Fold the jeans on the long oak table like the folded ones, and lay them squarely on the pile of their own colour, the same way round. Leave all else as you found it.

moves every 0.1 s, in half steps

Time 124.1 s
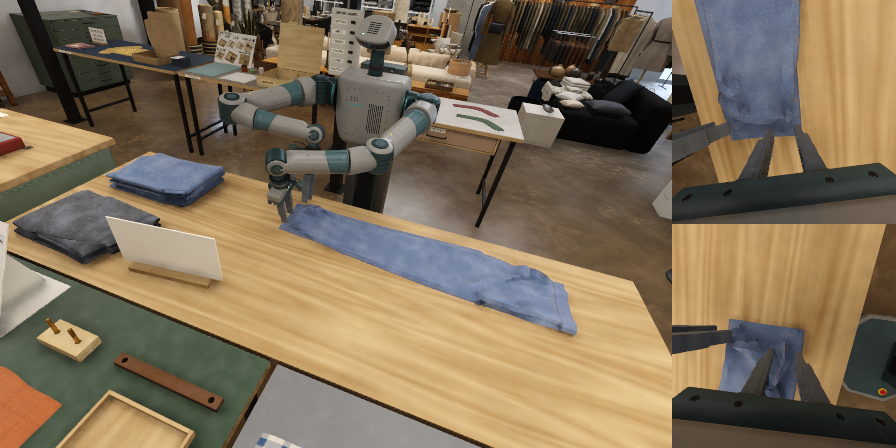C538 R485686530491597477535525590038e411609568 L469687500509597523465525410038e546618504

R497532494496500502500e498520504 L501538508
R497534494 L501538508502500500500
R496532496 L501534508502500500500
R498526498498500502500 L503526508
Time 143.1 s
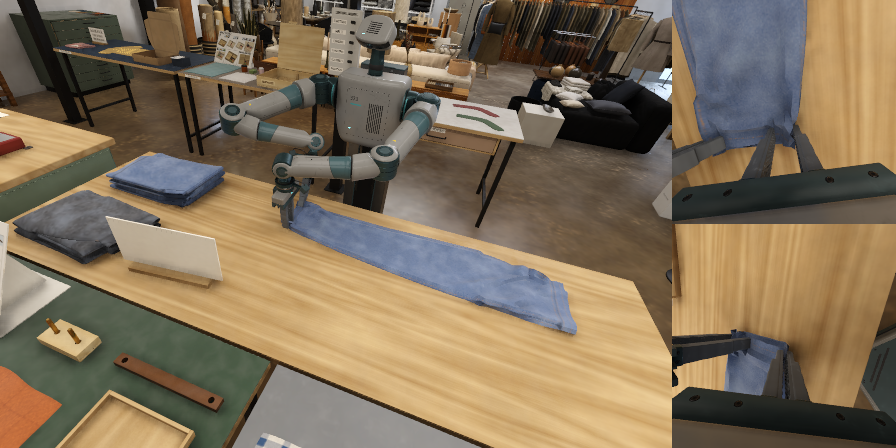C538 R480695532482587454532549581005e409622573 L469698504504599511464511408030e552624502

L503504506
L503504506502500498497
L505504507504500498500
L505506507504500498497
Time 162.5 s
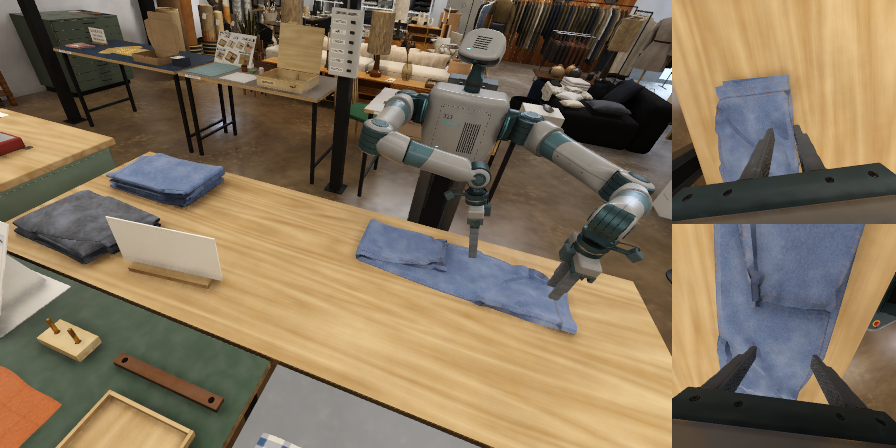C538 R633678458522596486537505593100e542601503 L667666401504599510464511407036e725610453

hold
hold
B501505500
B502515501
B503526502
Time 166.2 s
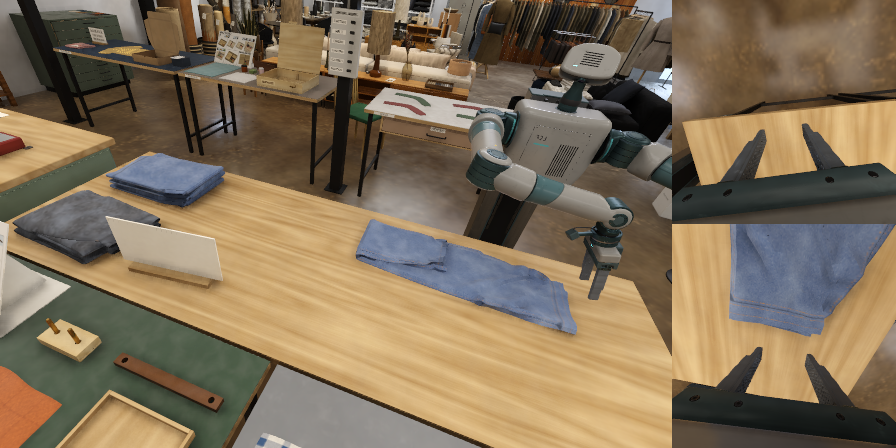C538 R710678416522597488534504594079e619602459 L753666371502600506467506406067e816611422

R466502475504504502500 L525504589492504503500
R466502475504504502493 L521504591492504503500
R467500473504502504500 L515506592492504503500
R467500471504502504493 L509506593491504505500
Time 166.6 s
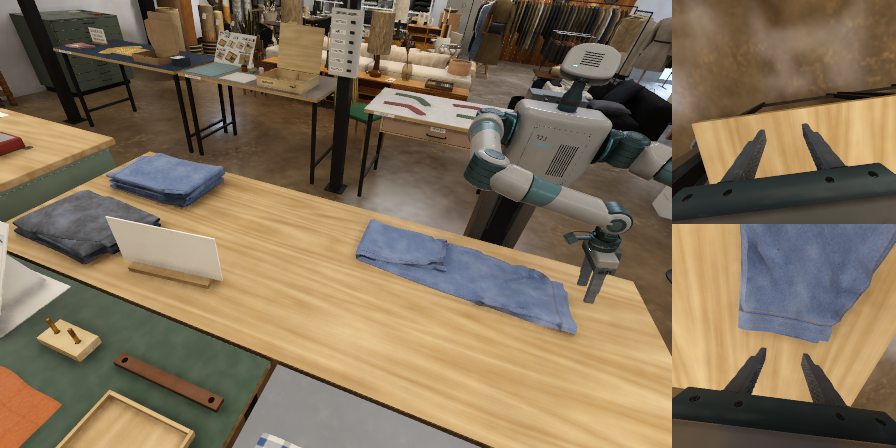C538 R705678411520597490535503593065e617602459 L757667385501600500465500406067e829612429

R467500469505502507500 L503510595491502505500
R469500469505502507494 L495510594492502503500
R469500467507502507500 L485514593494502503500
R469500465507500507500 L477516592494500503500
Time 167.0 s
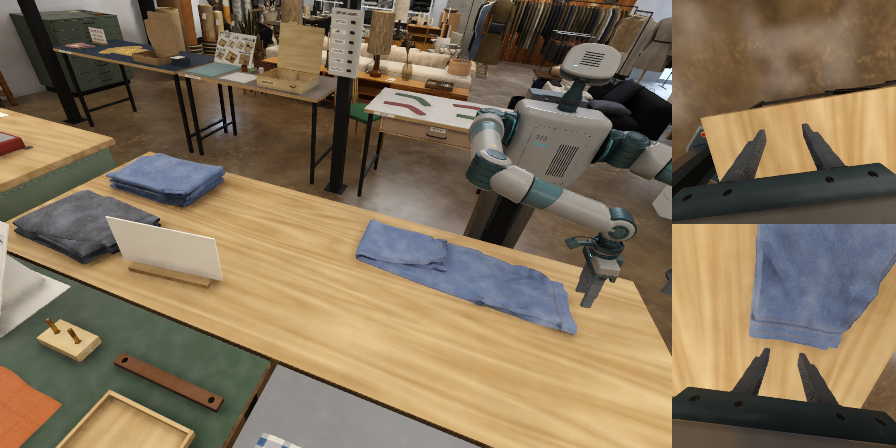C538 R699679405517598493536500593052e619602459 L757670400498600494463494407067e837614435

R469500463509500507500 L469516589494500503500
R471500463509500509500 L463518587494500503500
R473502463511500509500 L456518584494500503500e481510488
R475506463511500511500 L448520579494500503500
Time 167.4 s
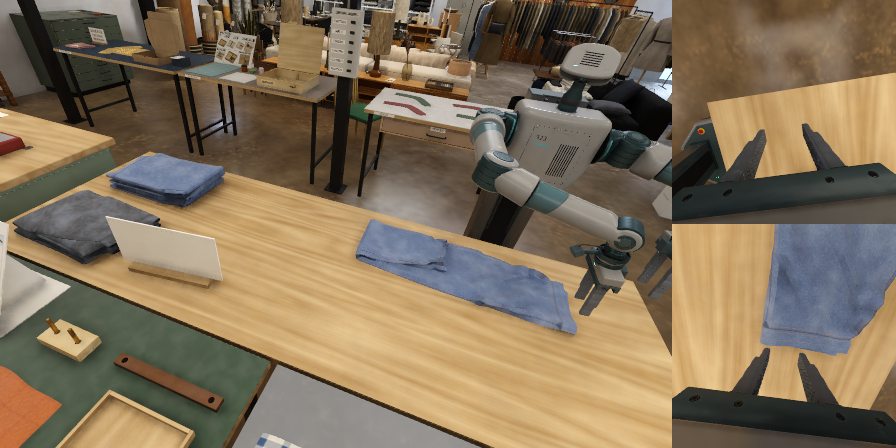C538 R695679399513599499536496593052e624603457 L752673414496599489463489408067e837616435

R477510466509500511500 L441520573
R481516470507498511500 L433520564498500502500
R484522474505498511500 L430520555498500502500
R486528481505500509500 L425520547
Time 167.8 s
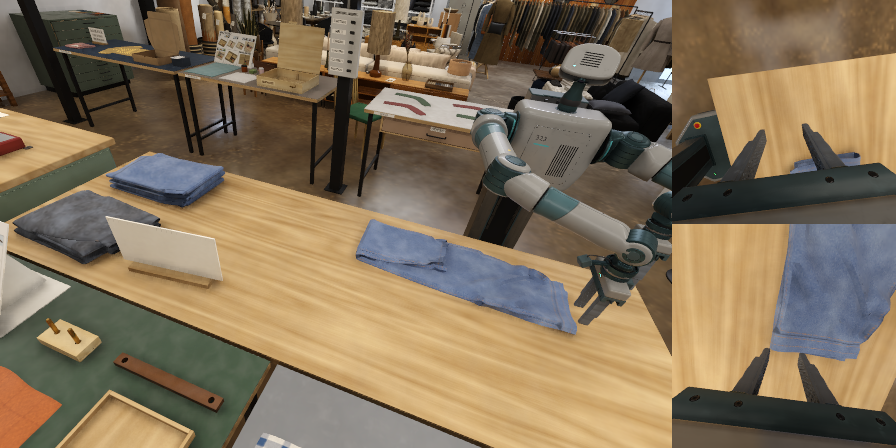C538 R691682393507600505536493593052e632604455 L742676425495599487464486408067e829619429

R491534485503500508500 L420520538
R493538491 L416520532
R496542496500500504500 L413520526
R498542500 L411518521
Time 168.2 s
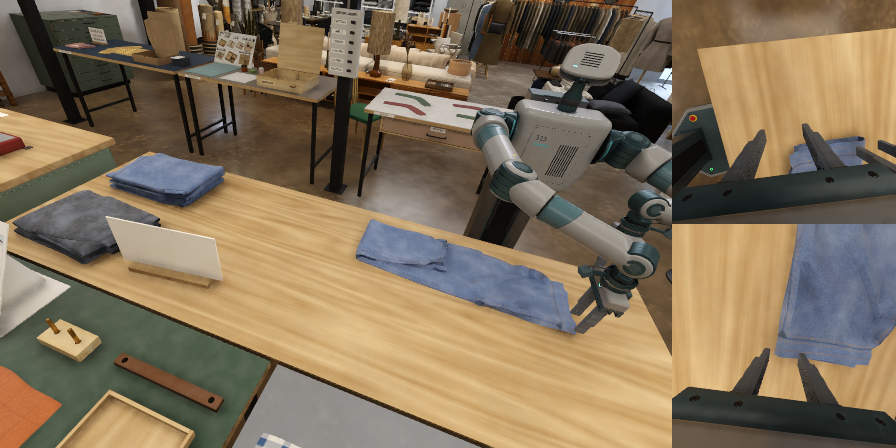C538 R691687391504600507536492593052e637608453 L730680430495599487464486408067e814624423

R498540502 L414518516
R500536504 L420516512
R500528502 L435514510e431512483
R500520502 L451508507500500500500
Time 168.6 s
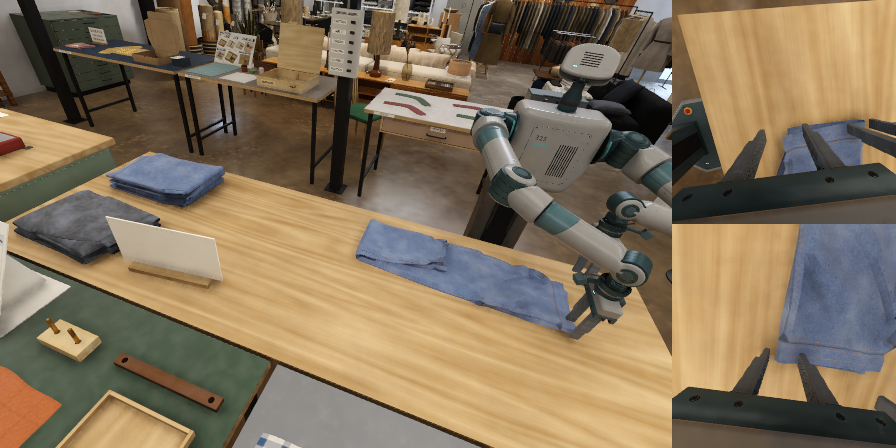C538 R690695391503600507536493593052e638612453 L715683432495599487464486408067e799628418

L469504505
hold
hold
hold
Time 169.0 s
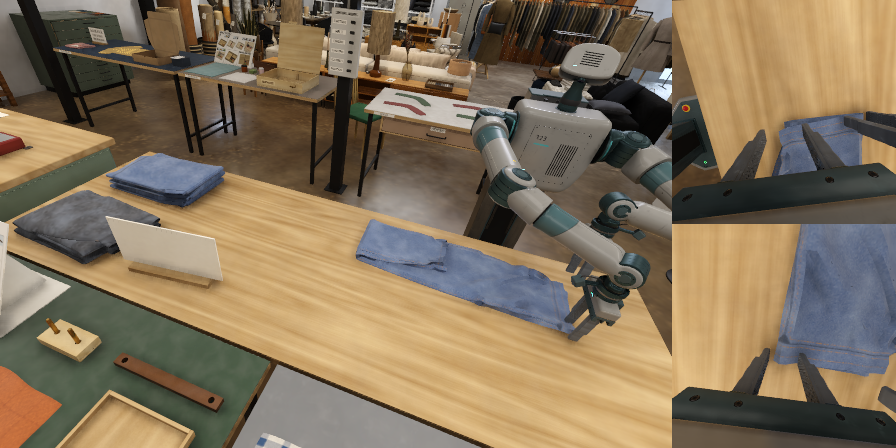C538 R690696391503600506536493593052e638612453 L712684433495599487464486408067e795628417

hold
R500500502
R500502502
hold
R500502504
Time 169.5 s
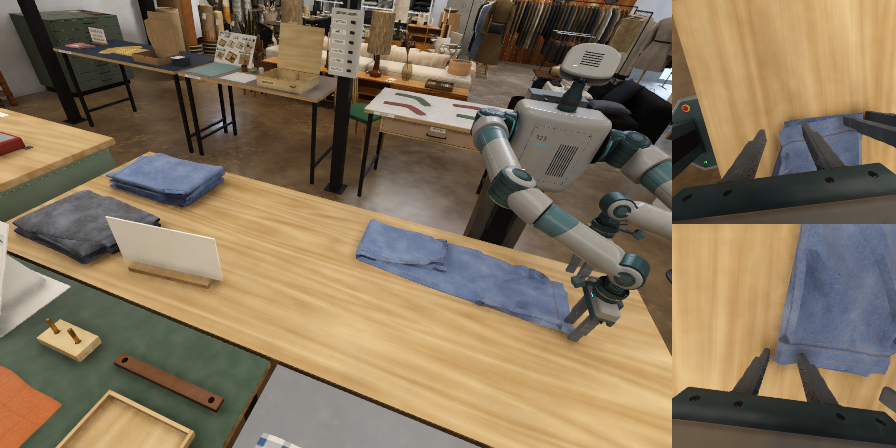C538 R690697391503600507536493593052e638613453 L712684433495599487464486408067e795628417

hold
R498502504
hold
R498502504
R500502502
hold
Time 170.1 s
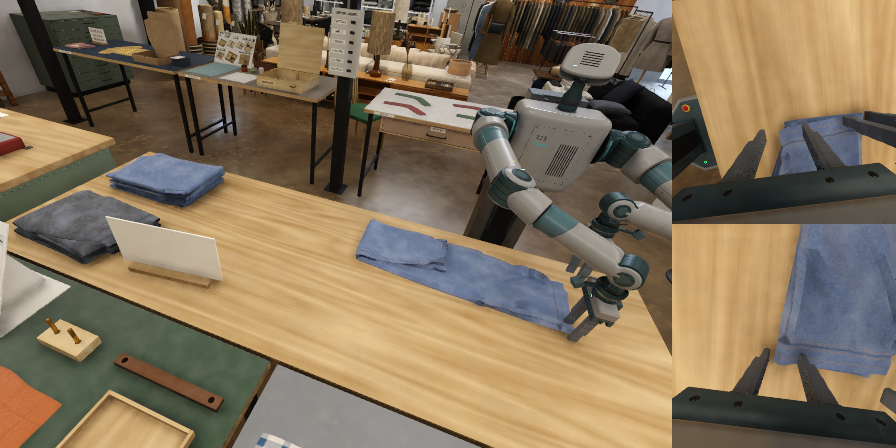C538 R690697391503600507536493593052e638613454 L712684433495599487464486408067e795628417

hold
hold
R500500504500500500497
R499500506
R501500506502500500497
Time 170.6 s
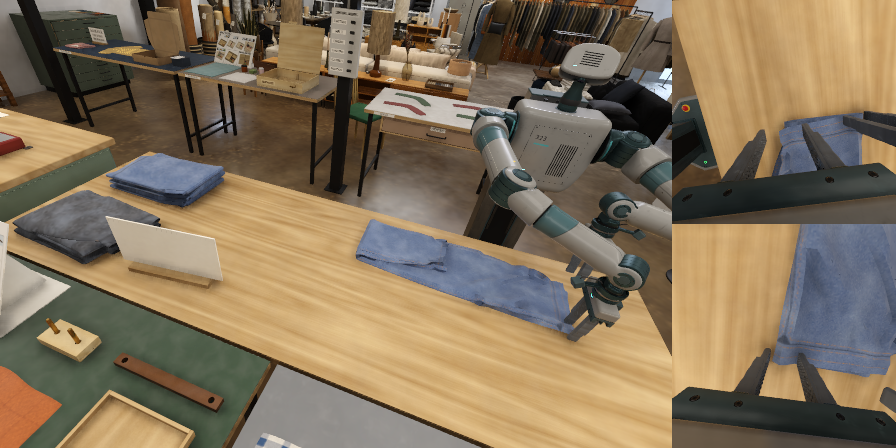C538 R690697391503600507537492593049e639613453 L712684433495599487464486408067e795628417

R501500506
R501500506502500498497
hold
R499500506502500498497
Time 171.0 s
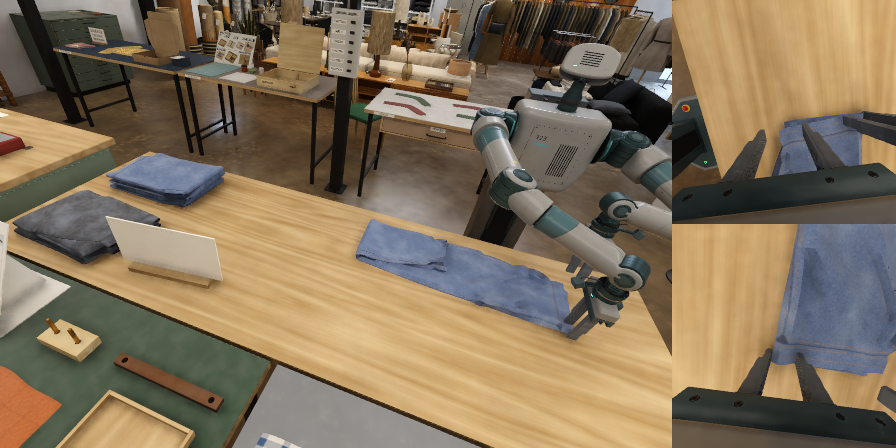C538 R691697392503600509537491593044e639613453 L712684433495599487464486408067e795628417

R499500506
R499500506502500498497
R501500506
R499502506502500498497
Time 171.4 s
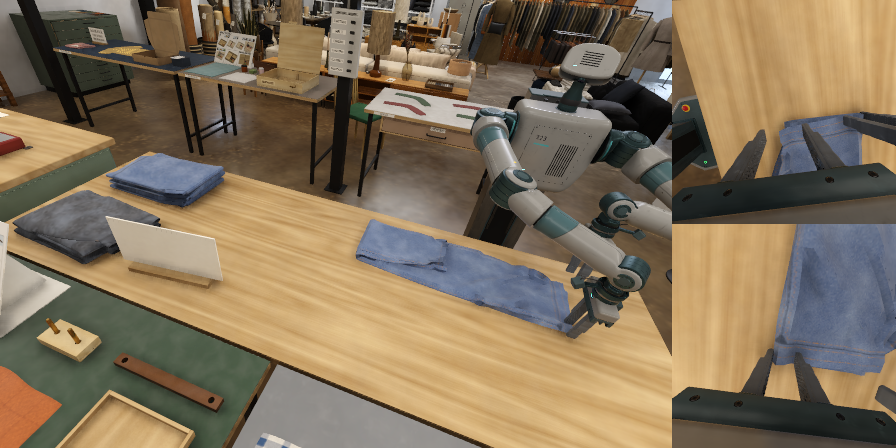C538 R691697392504599510536489593038e639614453 L712684433495599487464486408067e795628417

R499502506
R499502506502500498497
R501502506502500498500
R501502506504500498497
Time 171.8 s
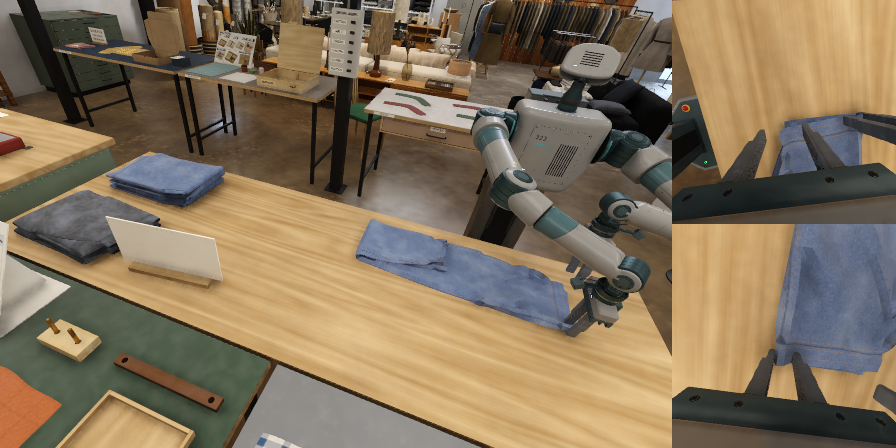C538 R691697393505599512536487592033e640614453 L712684433495599487464486408067e795628417

R501502508
R499502506502500498497
R499502506502500498500
R499502506502500498497
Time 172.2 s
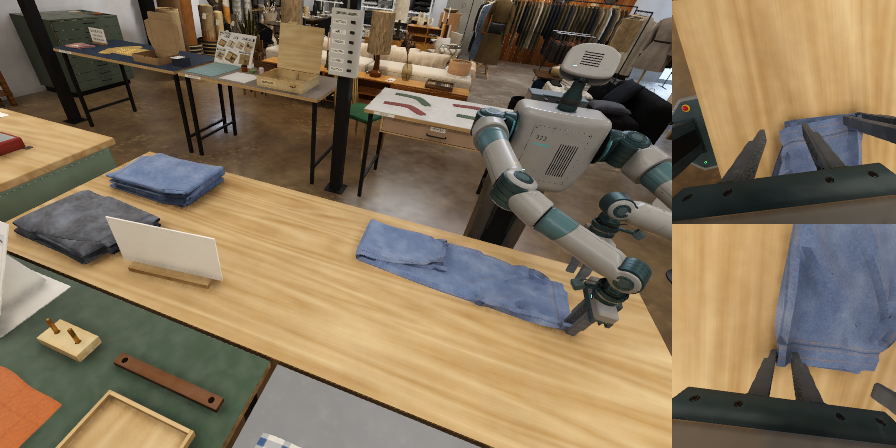C538 R691697393505599514536485592027e640615453 L712684433495599487464486408067e795628417

R501504508504500498500
R501504508504500498497
R501502508504500498500
R499502506504500498497
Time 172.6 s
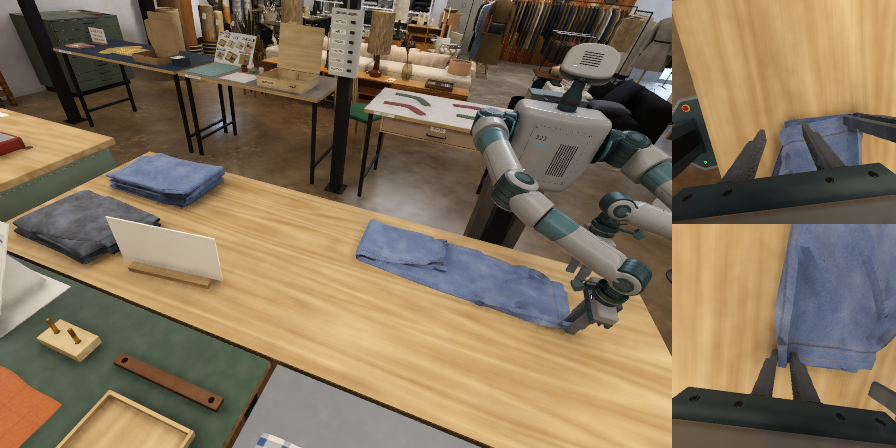C538 R692697394506598516536482592022e641615453 L712684433495599487464486408067e795628417

R501504506
R501504506502500498497
R501504506502500498500
R499504506502500498497
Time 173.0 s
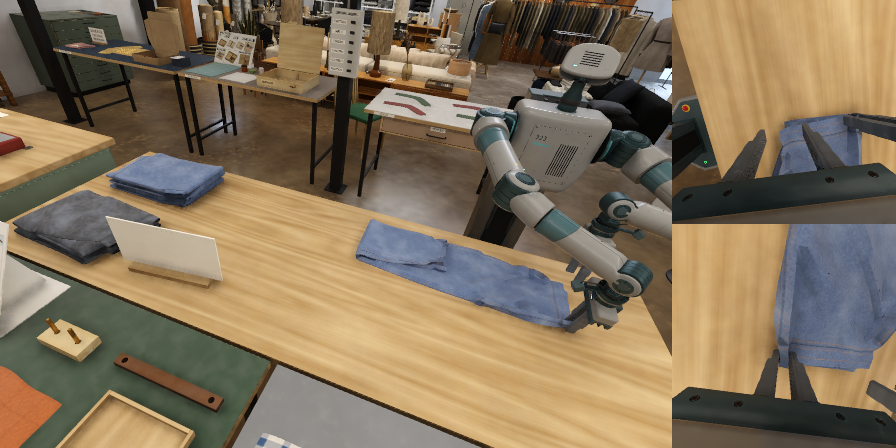C538 R692697395507598518536480591018e642616453 L712684433495599487464486408067e795628417

hold
R500502504500500498497
hold
hold
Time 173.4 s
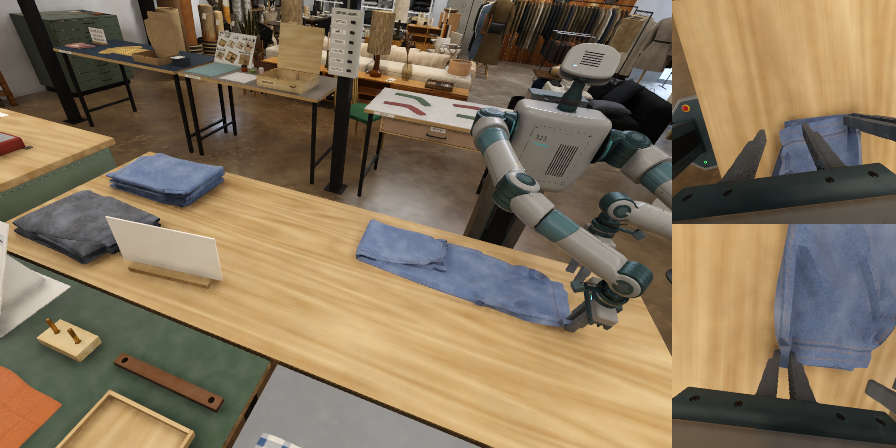C538 R692697395508598520536479591015e642616453 L712684433495599487464486408067e795628417

hold
R500504502500500500494 L496500502502500500500
L492500499
L486502497504500498500
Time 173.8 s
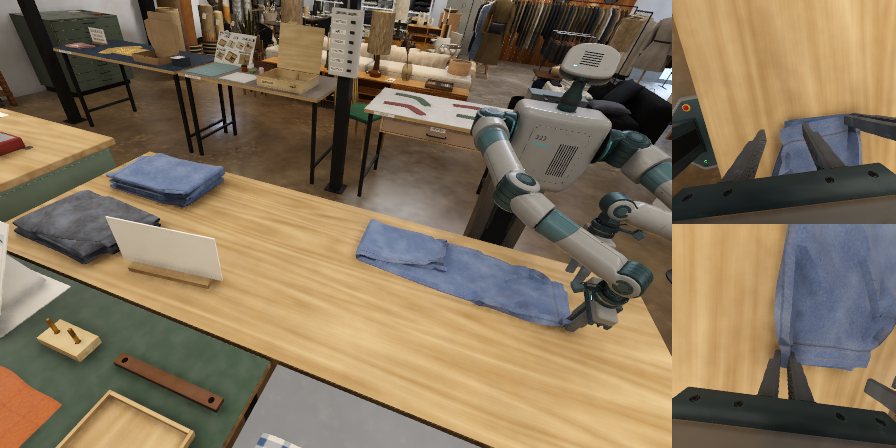C538 R692697395508598520536479591012e643616453 L711684433495599488464487408067e795628417

R498504502502500498500 L482504494504500498500
R498504502504500498496 L479506492504500498500
R498502502504500496500 L479510492504500498500
R498502502506500497500 L481512492504500498500
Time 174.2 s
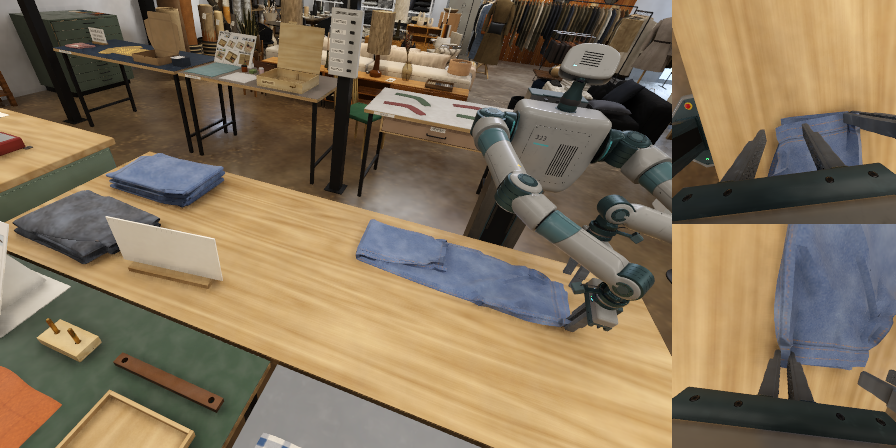C538 R692697395509597522536476590012e645617453 L708685431496599490464489407067e792629417

R498502502506500497500 L483516492504500498500
R500502504508500497500 L486518495504500498500
R500500502508500497500 L488520497504500498500
R498500502510500497500 L492522497
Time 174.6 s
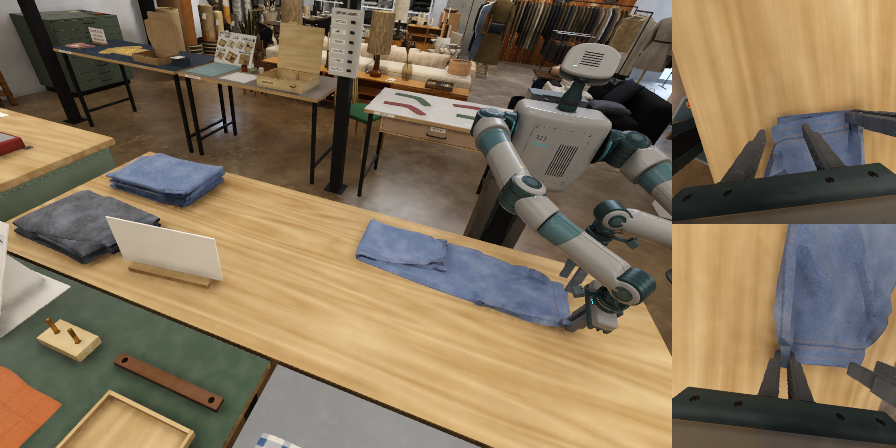C538 R692697395510596527535471589012e649618452 L706689430497600493464492407067e790630417

R500500502511500495500 L494524497502500500500
R500500504509500495500 L496526500
R500500504506500497500 L498526502
R500500504504498496500 L498524502
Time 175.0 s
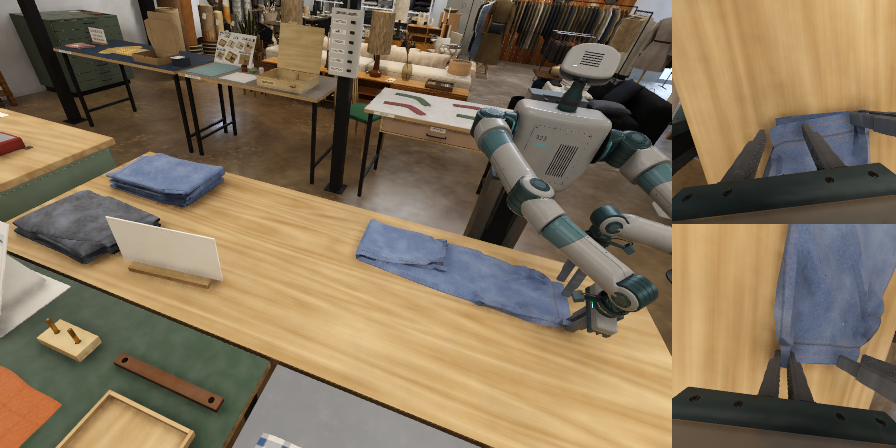C538 R692697395513594533534465587011e655619452 L705693429497600494464493407067e790633418

R500500504504500498500 L498520502
L500516502
L500512502
hold
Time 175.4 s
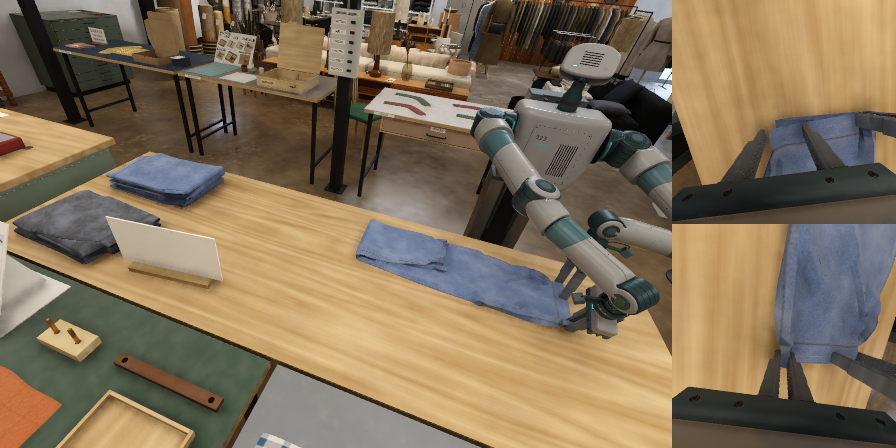C538 R692697395513593535534463586011e659620452 L705696429497600494464493407067e790635418

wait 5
L500500502
hold
hold
L500500502
L500504500
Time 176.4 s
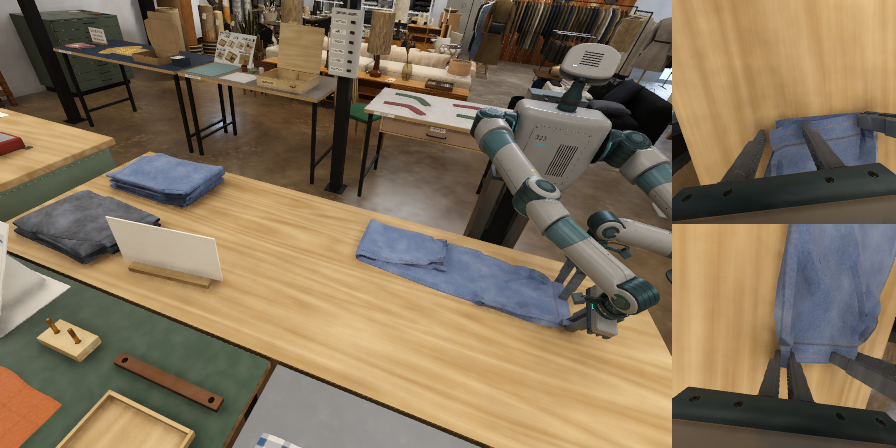C538 R692697395513593535534463586011e659620452 L705697429497600494464493407067e790635418

L500506500
L498508500
L498508502
L498510502
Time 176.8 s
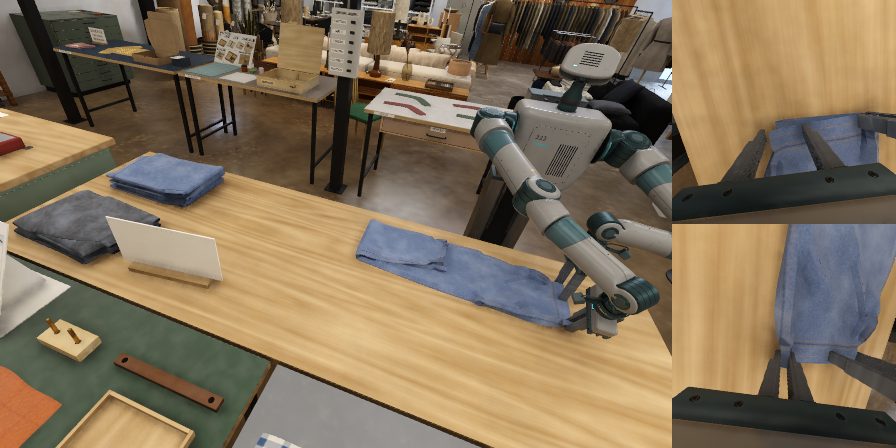C538 R692697395513593535534463586011e659620452 L705698429497600494464493407066e790636419

hold
hold
L500506502
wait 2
L500506500502500498497
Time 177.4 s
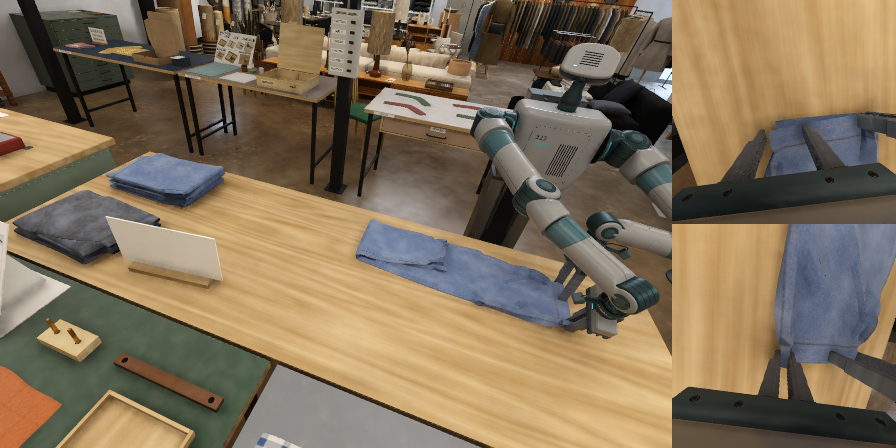C538 R692697395513593535534463586011e660620452 L705698429497600493464492407066e790636419

L498506498
L498506498500500498497
hold
L498504500500500500497
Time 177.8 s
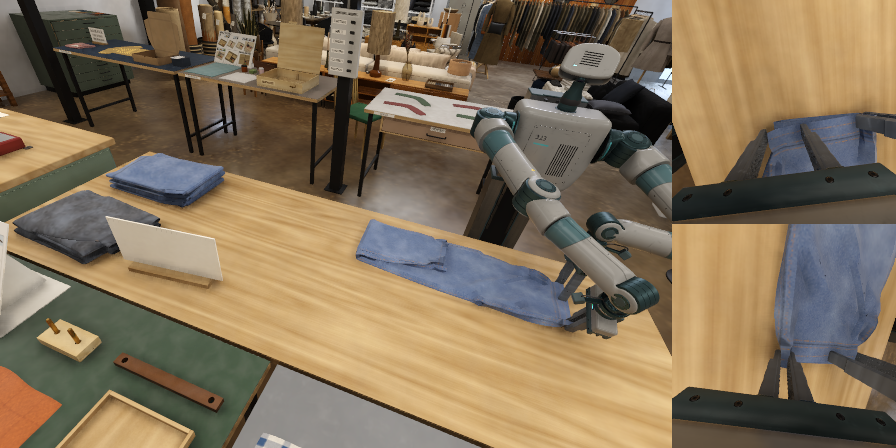C538 R692697395514593535534463586011e660620452 L705698429497600492464492407060e790636419

L498504498
L498506498500500500497
hold
L498506500500500498497
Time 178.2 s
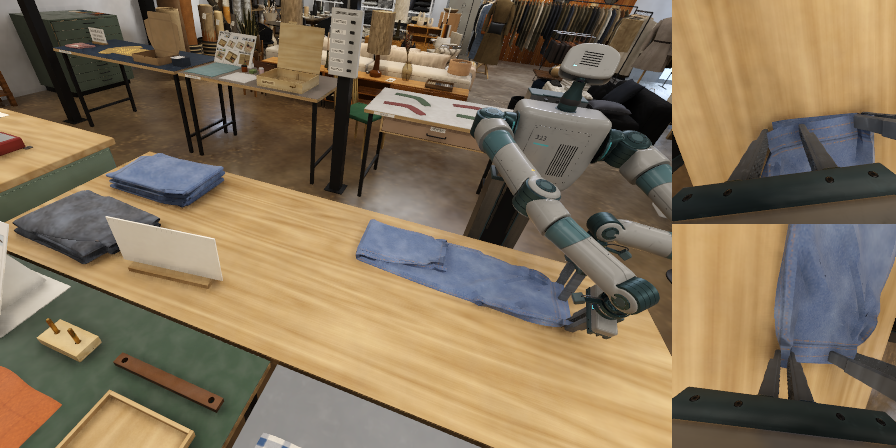C538 R692697395513593535534463586011e660620452 L705698428496600492464491407055e791636419

L498504498
L498506498500500498497
L498506498500500500500
L498506498498500500497
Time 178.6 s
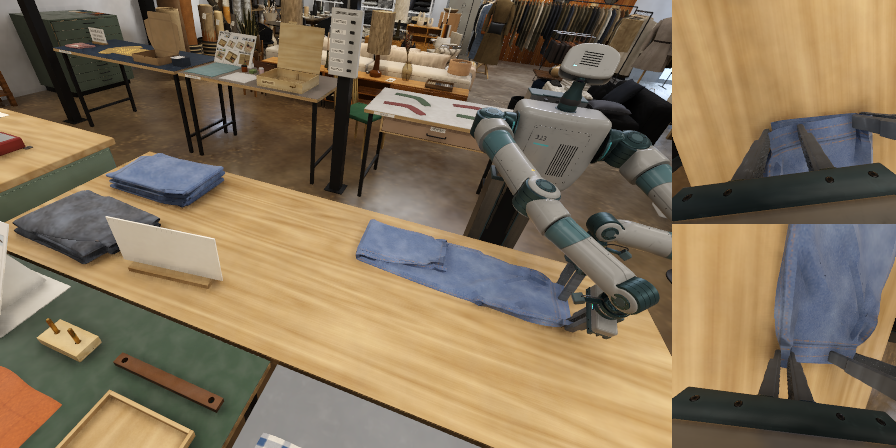C538 R692697395513593535534463586011e660620452 L705698427496600491464490407049e790636419

L498506498
L498506498498500500497
hold
L498506498500500500497
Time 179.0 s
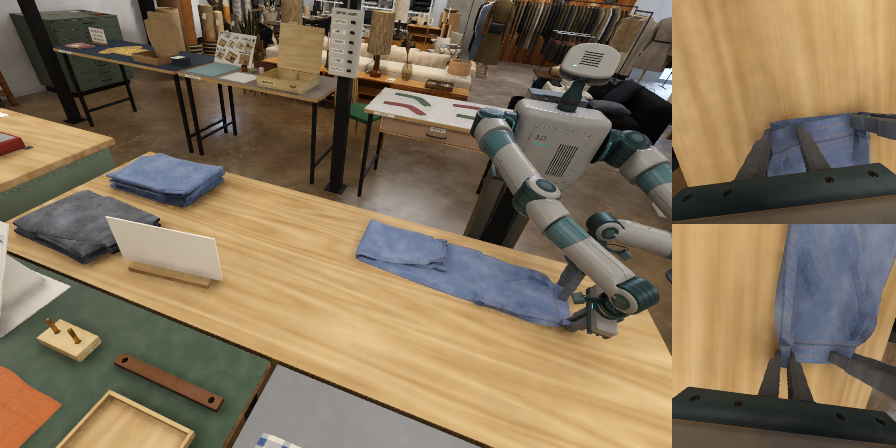C538 R692697395513593535534463586011e660620452 L704698427495599490464489408044e790636419

L496506496
L498504498498500500497
L496504496
L498506498498500500497
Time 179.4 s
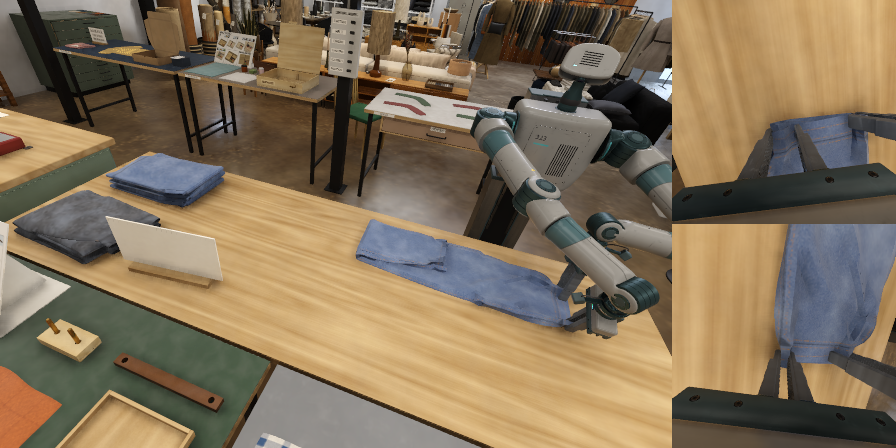C538 R692697395513593535534463586011e660620452 L704698426495599489464488408039e790636419

L496506496498500500500
L498506498498500500497
L498506496
L498504498498500500497
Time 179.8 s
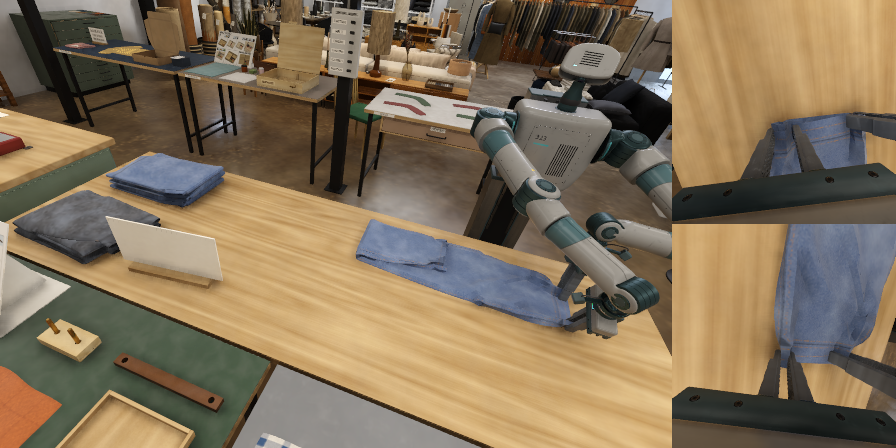C538 R692697395513593535534463586011e660620452 L704698425494599487464486408034e790636419

L496506496
L498506498498498500497
L498506496498498500500
L498506498498500500497
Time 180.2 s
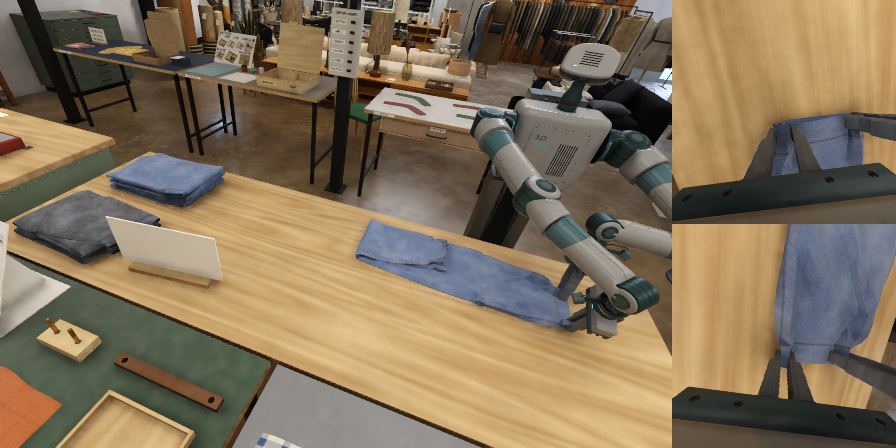C538 R692697395513593535534463586011e660620452 L704698425494599486464485408029e790636419

L498504496498500500500
L498506496498500500497
L498506496496500500500
L498506496496500500497
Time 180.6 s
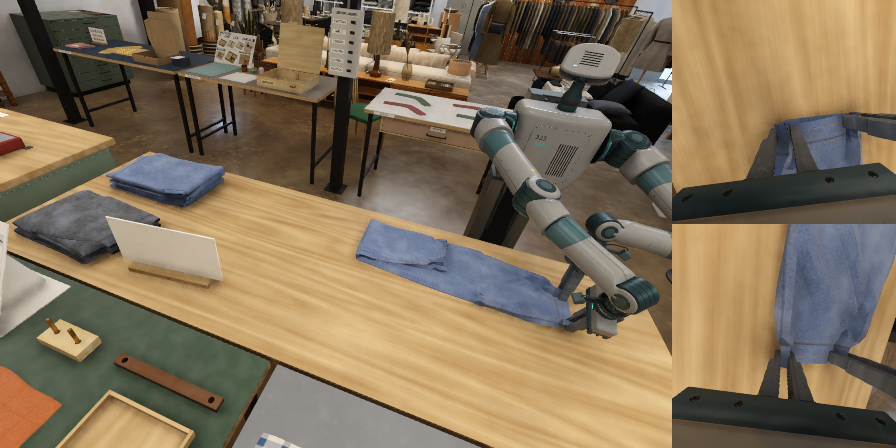C538 R692697395513593535534463586011e660620452 L703698424493599485464483408024e791636419

L498506496
L498504496498500500500
L498504496498500500497
L498506496
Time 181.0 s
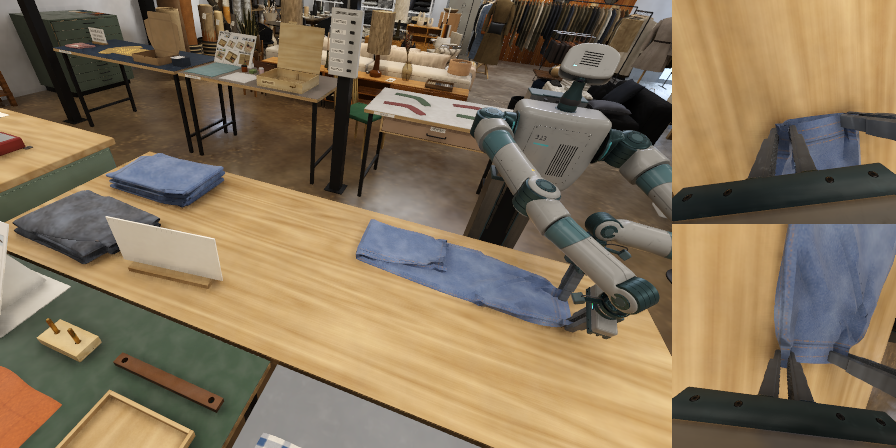C538 R692697395514593535534463586011e660620452 L703698423493598483464482409022e791636419

hold
hold
hold
L500506498500498500493
hold
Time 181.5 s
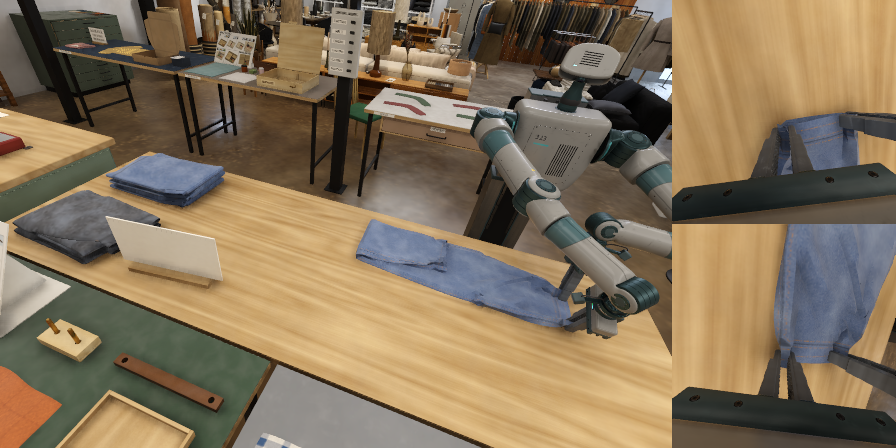C538 R692697395514593535534463586011e660620452 L703698423492598483464481409017e791636419

L500506500500498498493
hold
L502506502500500498495
hold
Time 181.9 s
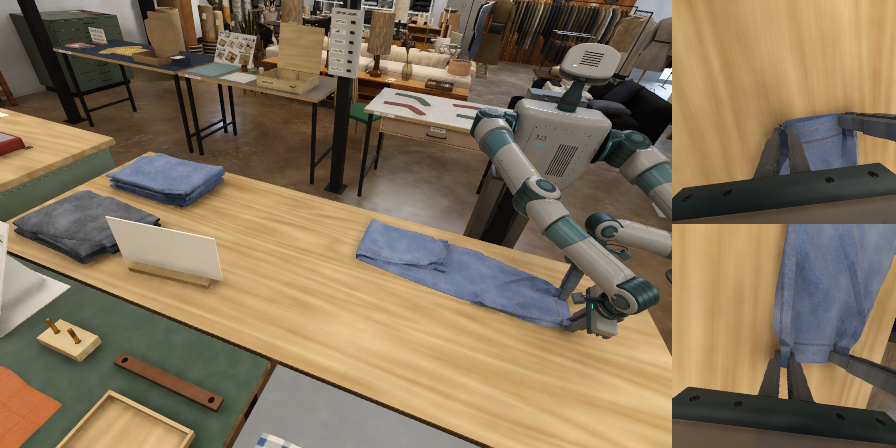C538 R692697395514593535534463586011e660620452 L703697423492598482464481409013e790636419

hold
R495494506498498496500 L498500504498500496500
R491486507497498494500 L494490503497500492496
R485472509493500487500 L489476507493498487500
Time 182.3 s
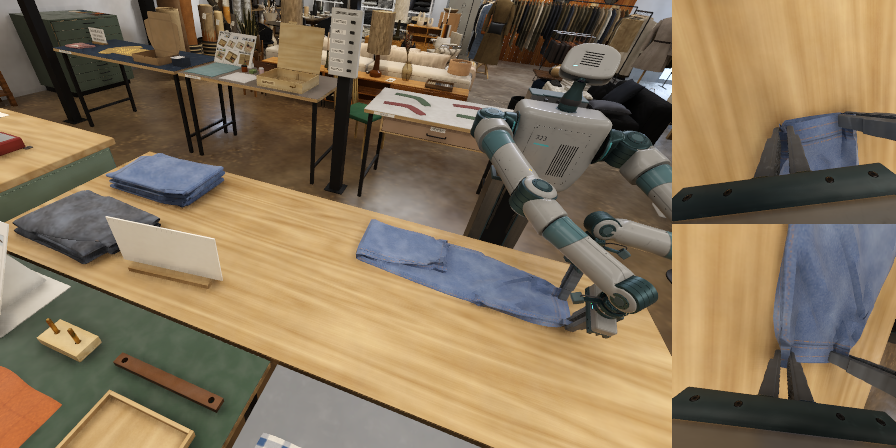C538 R692696395515593534533463587011e656620452 L702697423494598481464480409012e789635418

R479460512492500483500 L483464508492498483504
R474448516490500479500 L477450510490500481500e422450478
R472442517490500479500 L475444510488500479500e414426476
R472438515490500479500 L473440511488500479500e410410477
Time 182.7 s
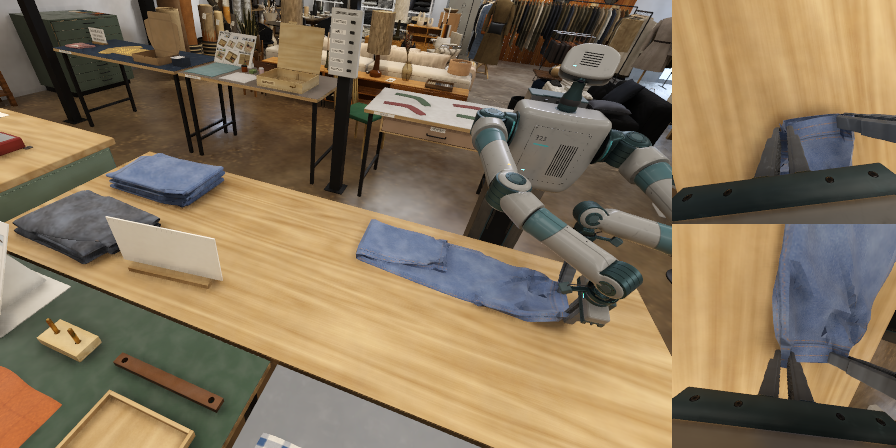C538 R688689397525593529529465589011e637616454 L699689424505597475462479410011e778628415

R470438515492500479500 L473440511488500479500e407404483
R470438515492500479500 L471440513490500481500e411402489
R468440515492500479500 L471440513490500481504e414402496
R468442515492502481500 L468442515490500483500e413402502
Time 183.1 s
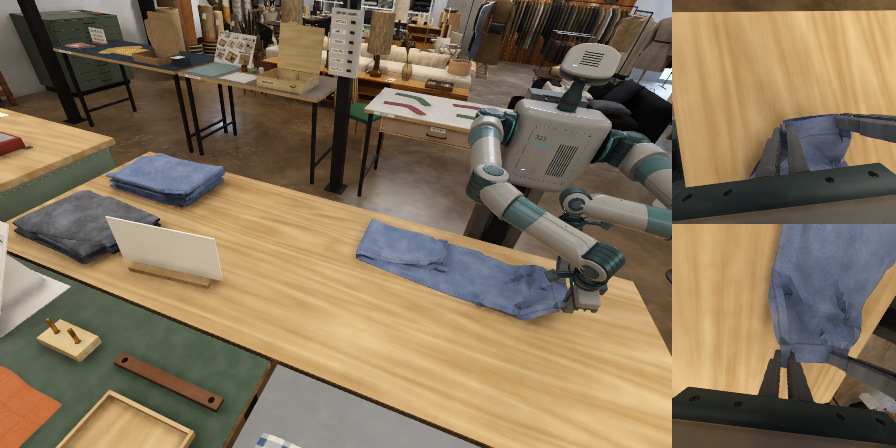C538 R683679399535590524525466591011e622613458 L694680426515594469459477412011e763612413

R466442515494502483500 L468442515492502483500e419400508
R466444515494500483500 L468444515491502485500e422402514
R466442515494500483500 L466442515493502485500e424402521
R466444515493500485500 L466444515493500485500e425404527
